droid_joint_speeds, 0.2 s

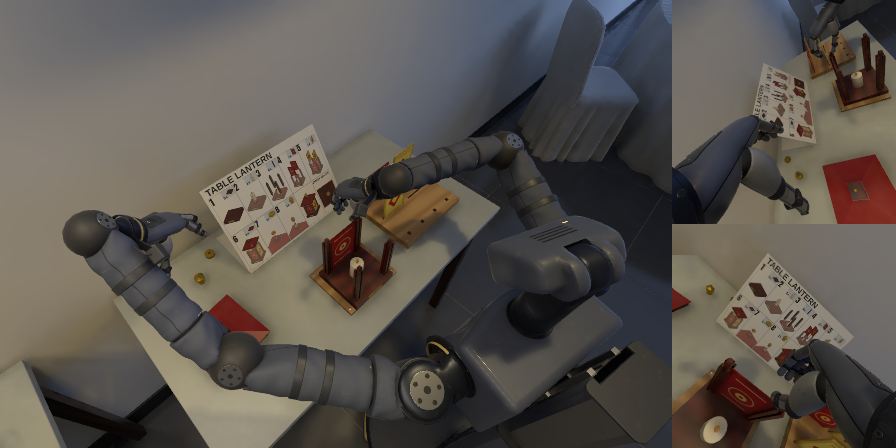R joints 109 13 -87 97 72 -77 68, 521 89 1035, 6 4 -100, 93 36 7, 24, tips 15 28 124, 21 66 125, 4 67 125, -13 67 122, -27 69 109. L joints 106 54 -52 43 94 -113 -54, 540 491 1146, 0 0 -100, -58 82 0, 96, tips 15 12 123, 21 -106 124, 4 -106 125, -13 -107 122, -28 -104 102. Torso joints 583. Base. Camera 8 435 1795, 52 -32 -79, -53 -85 0

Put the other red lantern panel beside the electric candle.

[-0.02, 0.39, 0.01, -0.08, 0.07, 0.04, -0.38, 0.75, 0.000, 0.000, 0.000, 0.000, 0.000, 0.000, 0.000, 0.000, 0.000, 0.000, 0.000, 0.000, 0.000, 0.000, 0.000, -0.01, 0.01, 0.00, 0.00, 0.00, 0.00, -0.01, 0.00, 0.000, 0.000, 0.000, 0.000, 0.000, 0.000, 0.000, 0.000, 0.000, 0.000, 0.000, 0.000, 0.000, 0.000, 0.000, 0.002, 0.000, 0.000, 0.00]
